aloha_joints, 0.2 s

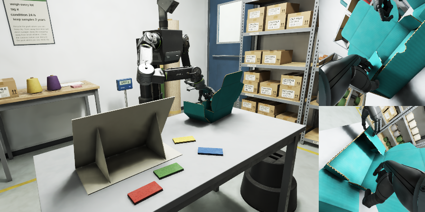R joints 36 48 -62 115 46 -63 -16, 439 -141 924, 17 -27 -95, 34 92 -20, 26, tips 13 13 91, 14 66 92, 5 36 62, -8 34 55, -18 33 49. L joints -7 29 -52 120 -43 -61 57, 376 82 882, 42 11 -90, -90 20 -39, 37, tips 13 -23 103, 17 -75 105, 3 -71 104, -11 -72 102, -23 -73 92. Torso joints 842. Base. Camera 959 -1264 1281, -59 75 -29, 80 60 -5
[-0.122, 0.502, -0.908, 2.093, -0.756, -1.068, 0.989, 0.46, 0.013, -0.023, 0.103, 0.017, -0.075, 0.105, 0.003, -0.071, 0.104, -0.011, -0.072, 0.102, -0.023, -0.073, 0.092, 0.633, 0.834, -1.076, 2.011, 0.808, -1.101, -0.275, 0.32, 0.013, 0.013, 0.091, 0.014, 0.066, 0.092, 0.005, 0.036, 0.062, -0.008, 0.034, 0.055, -0.018, 0.033, 0.049, 0.842, 0.000, 0.000, 0.000]

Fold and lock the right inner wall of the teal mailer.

[-0.106, 0.494, -0.905, 2.081, -0.726, -1.073, 0.973, 0.16, 0.014, -0.033, 0.100, 0.017, -0.056, 0.103, 0.003, -0.061, 0.104, -0.011, -0.063, 0.102, -0.023, -0.065, 0.092, 0.607, 0.815, -1.094, 1.954, 0.765, -1.051, -0.295, 0.33, 0.013, 0.012, 0.091, 0.013, 0.066, 0.091, 0.005, 0.037, 0.063, -0.008, 0.034, 0.056, -0.018, 0.033, 0.051, 0.842, 0.000, 0.000, 0.000]
